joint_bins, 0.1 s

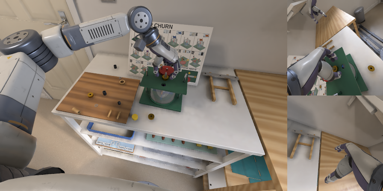R joints 133 74 -122 112 71 -78 65, 530 -413 231, 0 0 -100, 89 -46 0, 96, tips 15 -13 123, 24 106 124, 6 106 125, -10 40 66, -21 39 60. L joints 91 32 -82 93 107 -65 -27, 530 14 184, 1 1 -100, -7 100 1, 43, tips 15 -18 124, 24 -76 125, 6 -76 126, -10 -40 66, -21 -39 59. Torso joints 644. Base. Head 12 51. Camera 125 16 530, 62 13 -77, 21 -98 0

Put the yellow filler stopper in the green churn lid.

128 128 128 128 128 128 128 255 128 128 128 128 128 128 128 128 128 128 128 128 128 128 128 132 138 123 150 108 135 169 116 128 128 128 128 128 128 128 128 128 128 128 128 128 128 128 128 128 128 128 128 128
